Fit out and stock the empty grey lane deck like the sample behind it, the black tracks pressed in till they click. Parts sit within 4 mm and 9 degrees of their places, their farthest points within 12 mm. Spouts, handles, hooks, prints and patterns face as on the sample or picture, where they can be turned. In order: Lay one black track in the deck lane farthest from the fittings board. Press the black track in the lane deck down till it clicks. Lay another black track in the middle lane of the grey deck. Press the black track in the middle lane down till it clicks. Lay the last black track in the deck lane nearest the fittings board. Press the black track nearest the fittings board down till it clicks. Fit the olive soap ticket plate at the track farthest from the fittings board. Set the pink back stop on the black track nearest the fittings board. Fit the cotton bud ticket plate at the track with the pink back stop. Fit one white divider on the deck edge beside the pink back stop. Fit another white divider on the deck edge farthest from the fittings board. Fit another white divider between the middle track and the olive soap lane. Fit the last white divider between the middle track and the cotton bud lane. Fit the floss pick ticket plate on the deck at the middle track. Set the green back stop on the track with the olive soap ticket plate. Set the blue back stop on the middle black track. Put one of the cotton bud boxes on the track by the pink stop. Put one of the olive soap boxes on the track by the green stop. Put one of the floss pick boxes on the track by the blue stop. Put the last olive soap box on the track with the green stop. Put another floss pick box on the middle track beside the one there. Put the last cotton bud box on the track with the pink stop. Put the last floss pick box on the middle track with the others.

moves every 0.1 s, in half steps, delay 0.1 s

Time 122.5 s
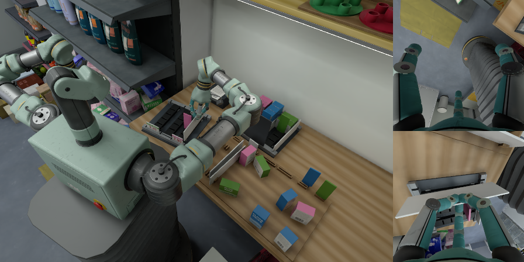C549 R500702451484597481412477458000t500494646i506503646m491507647e540643398 L371681459500600500598500522142t500582647i571459647m429459647e307643438

R500536497
R500534497
R500526497
R500520497
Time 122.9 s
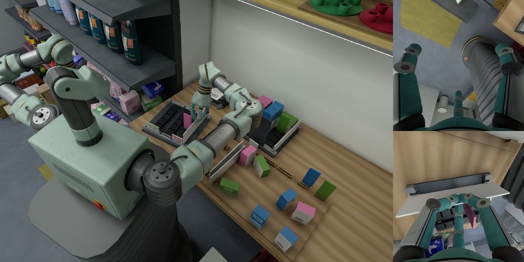C549 R500708451483597482411477460000t500494647i506503646m491506647e541647397 L371681459500600500598500522142t500582647i571459647m429459647e307643438

R501518496
R501520496
R501522496
R500522497
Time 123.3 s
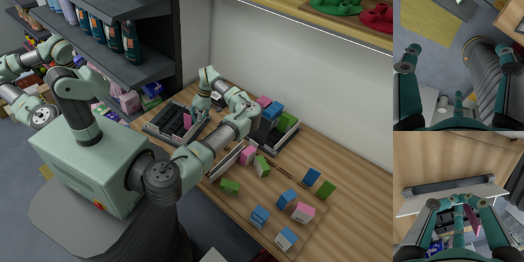C549 R500712451482597482411477460000t500494647i506503646m491506647e541650397 L371681459500600500598500522142t500582647i571459647m429459647e307643438

R500514497
R500506497
hold
hold
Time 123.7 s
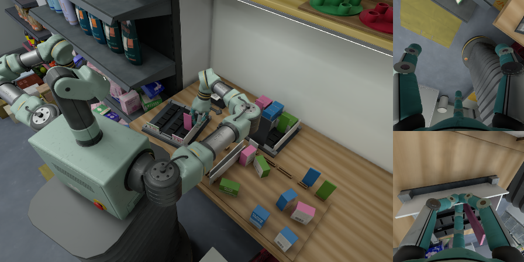C549 R500715451483597483411477460000t500494647i506503646m491506647e540652397 L371681459500600500598500522142t500582647i571459647m429459647e307643438

Rt500508496i491495494m511492493
Rt500501500i499500500m501500500
Rt500499500i501501500m499501500
Rt500497500i502501500m498501500
Rt500496499i503502499m497501499
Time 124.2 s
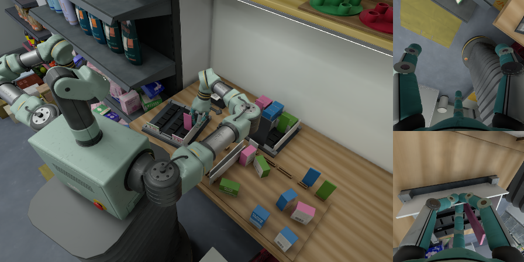C549 R500715451483597483411477460004t500492647i508504646m489508648e540652397 L371681459500600500598500522142t500582647i571459647m429459647e307643438

Rt500491500i507504500m494502499
Rt500489500i509506501m492503499
Ri507504501m496502500
hold
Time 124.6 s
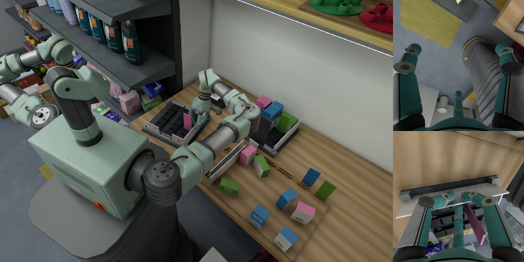C549 R500715451483597483411477460021t500482647i515508646m483510647e540652397 L371681459500600500598500522142t500582647i571459647m429459647e307643438

Ri501501500m500499500
R500490497
R501478498
R501456498
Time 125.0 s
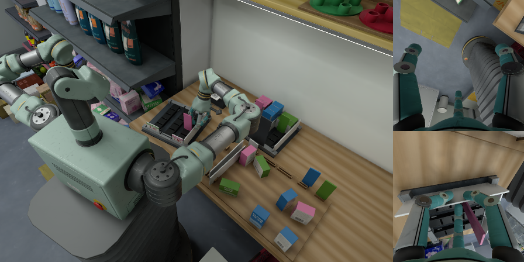C549 R500715451483597483411477460024t500480647i517510647m482510647e540652397 L371681459500600500598500522142t500582647i571459647m429459647e307643438

R501434496
R502410494
R504392485501502498500
R513404464504504495500
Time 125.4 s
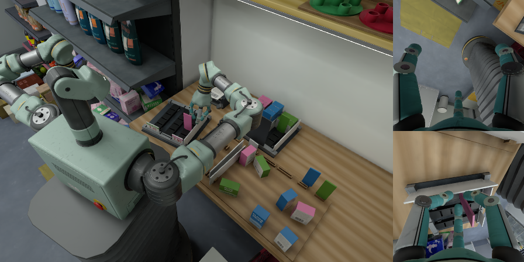C549 R500704450483597483411477460024t500480647i517510647m482510647e541646397 L371681459500600500598500522142t500582647i571459647m429459647e307643438

R526440429509510489500
R538486400512512484500
R544516384515516484500
R545532382515516484500
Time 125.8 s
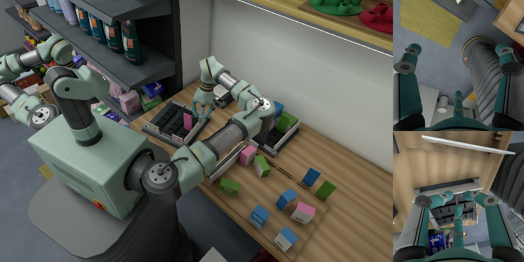C549 R505695440488599489408485464024t500480647i517510647m482510647e548638389 L371681459500600500598500522142t500582647i571459647m429459647e307643438

R544538384515516484500
R537540396512514484500
R528544413510510487500
R519542441507508491500
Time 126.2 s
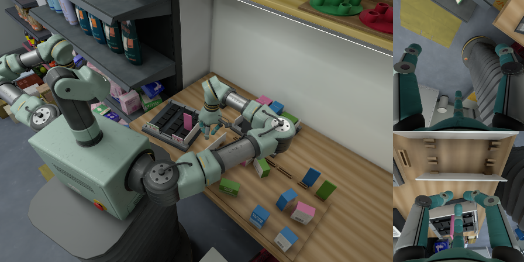C549 R512702422497600498404496472024t500480647i517510647m482510647e559642371 L371681459500600500598500522142t500582647i571459647m429459647e307643438

R511540467
R506528487
hold
hold
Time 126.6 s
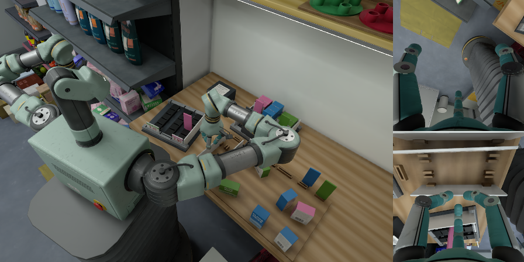C549 R514708416500600501403500474024t500480647i517510647m482510647e562646365 L371681459500600500598500522142t500582647i571459647m429459647e307643438

R500500497
hold
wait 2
R501512498498498499500
R502526497
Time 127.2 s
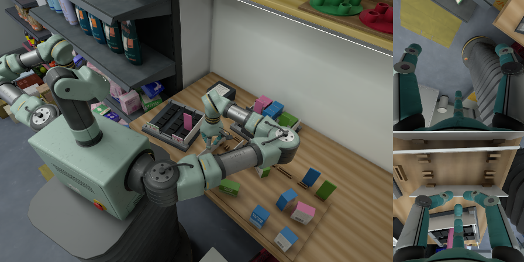C549 R514709416500600500403500474024t500480647i517510647m482510647e562647365 L371681459500600500598500522142t500582647i571459647m429459647e307643438

R501536496
R501534496
R500524497
hold
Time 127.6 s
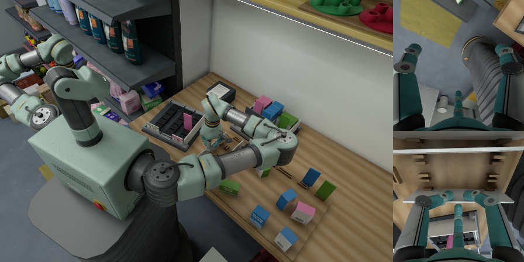C549 R514714416500600500404500473024t500480647i517510647m482510647e562650365 L371681459500600500598500522142t500582647i571459647m429459647e307643438

hold
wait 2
Rt500506500i496497500m505497500
hold
Rt500506500i495497500m505497500
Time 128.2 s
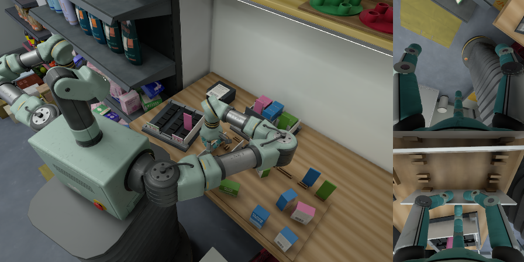C549 R514715416500600500404500473022t500481647i516509647m483509647e561651365 L371681459500600500598500522142t500582647i571459647m429459647e307643438

Rt500506500i495498500m506497500
Rt500506500i495498500m506497500
Rt500506500i495497500m506497500
Rt500506500i495497500m501499499
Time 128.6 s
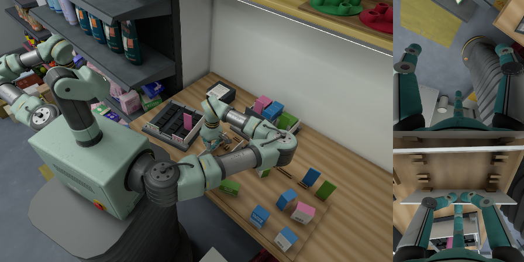C549 R514715416500600500404500473008t500489647i511506647m489506648e561651365 L371681459500600500598500522142t500582647i571459647m429459647e307643438

Rt500504498i496498498m506496497
Rt500509494i490495493m513492492
Rt500513491i484491488m520488487
R500488497t500515491i483491487m522487485
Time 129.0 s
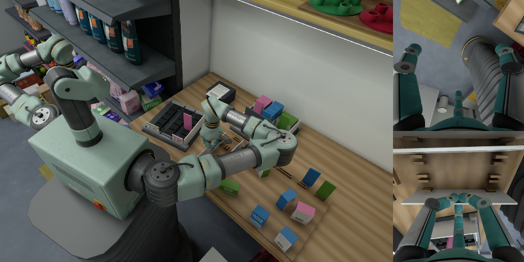C549 R514715416500600500404500473003t500492647i507504646m490506648e561651365 L371681459500600500598500522142t500582647i571459647m429459647e307643438

R500472497
R500446497i484492489
R502422497
R501396498
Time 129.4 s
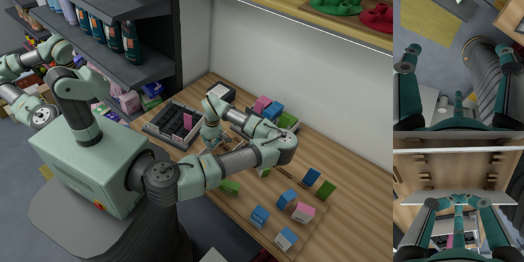C549 R514712416500600500404500473000t500493646i506503645m491506647e562649365 L371681459500600500598500522142t500582647i571459647m429459647e307643438

R499376502
R486368512
R469372529500496500500
R446396552499494502500
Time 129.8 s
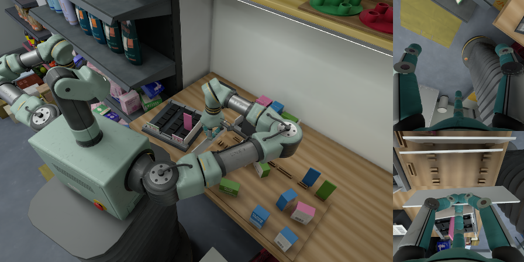C549 R514694417500600500404500473000t500493646i506502645m491506647e561638365 L371681459500600500598500522142t500582647i571459647m429459647e307643438

R426428574499490502500
R409460589500490500500
R403484597500490500500
R399496598500490500500
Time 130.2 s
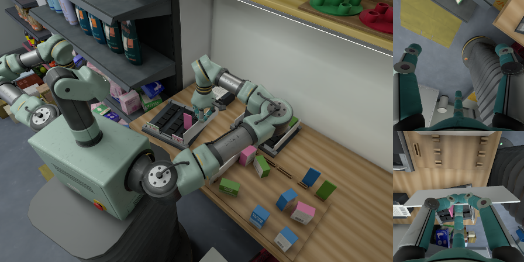C549 R503680428500600499405500469000t500493646i506502645m491506647e553628379 L371681459500600500598500522142t500582647i571459647m429459647e307643438

R399500598502488501500
R400502597503488500500
R402500598503488500500
R402500598503490500500
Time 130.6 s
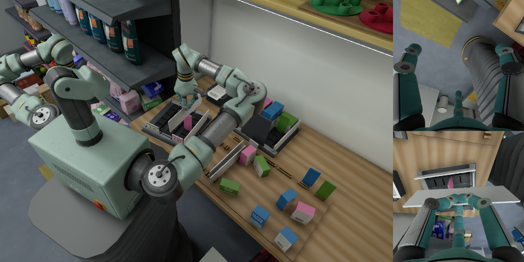C549 R486680445500600499407500463000t500493646i506502645m491506647e537627397 L371681459500600500598500522142t500582647i571459647m429459647e307643438

R400500600502488501500
R402504598502488501500
R402508598502488501500
R408524590503490500500
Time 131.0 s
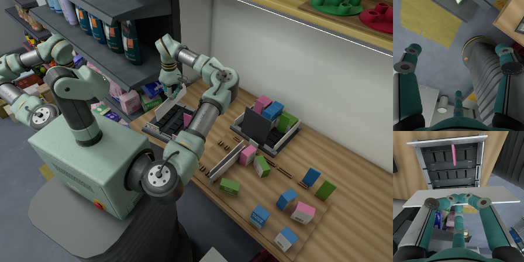C549 R469681462500600499410500457000t500493646i506502645m491506647e518626411 L371681459500600500598500522142t500582647i571459647m429459647e307643438

R417550579503492500500
R437576560503494500500
R459588539502494501500
R481582518
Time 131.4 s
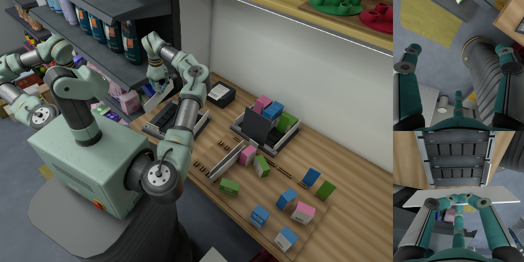C549 R455688476500600499412500452000t500493646i506502645m491506647e497631420 L371681459500600500598500522142t500582647i571459647m429459647e307642439

R493564505
R501542498
hold
Ri484492489m520486486
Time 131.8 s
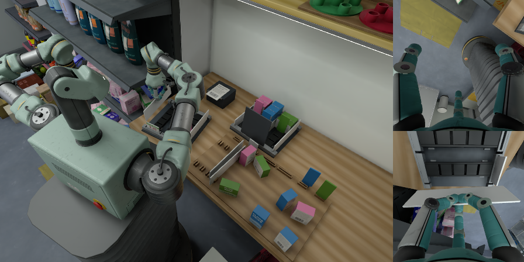C549 R452700479500600499413500451000t500493646i506502645m491506647e494639422 L371681459500600500598500522142t500582647i571459647m429459647e308642439

hold
hold
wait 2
R502496494
hold
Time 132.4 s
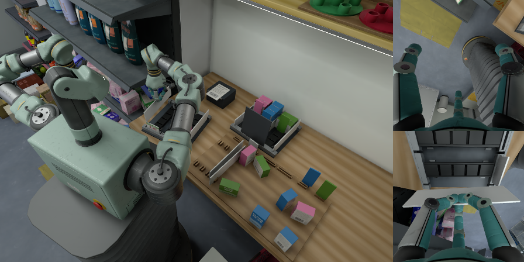C549 R452701479500600500413500451000t500493646i506502645m491506647e494640422 L371681459500600500598500522142t500582647i571459647m429459647e307642439

hold
hold
R500498497503504502500
R500502497505508507500
R500508497508512509500
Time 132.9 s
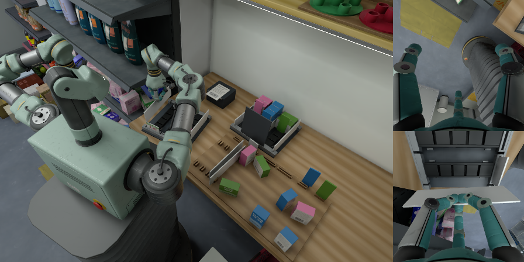C549 R452701479500600500413500451000t500493646i506502645m491506647e494640422 L371681459500600500598500522142t500582647i571459647m429459647e307642439

R500514497508512509500
R500524497
R500532497
R501536496
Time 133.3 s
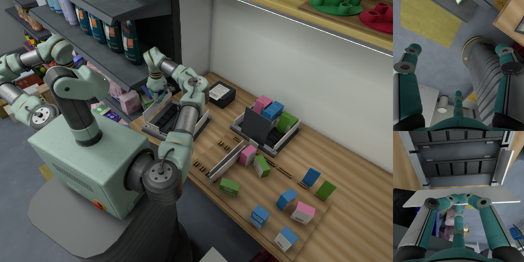C549 R452704479495600504410498457000t500493646i506502645m491506647e498643421 L371681459500600500598500522142t500582647i571459647m429459647e307642439

R501534496
R501526496
R501520496
R501518496
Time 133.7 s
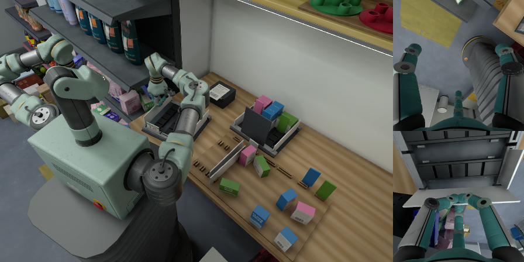C549 R452710479495600504410497457000t500493646i506502645m491506647e499647421 L371681459500600500598500522142t500582647i571459647m429459647e307642439

R500518497
R500522497
R500522497
R501516496
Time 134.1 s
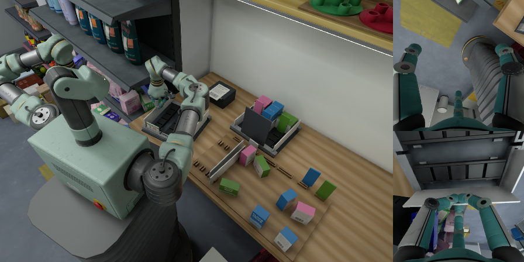C549 R452713479495600504410497457000t500493646i506502645m491506647e498649421 L371681459500600500598500522142t500582647i571459647m429459647e307642439

hold
hold
hold
Rt500507496i492496495m510493494
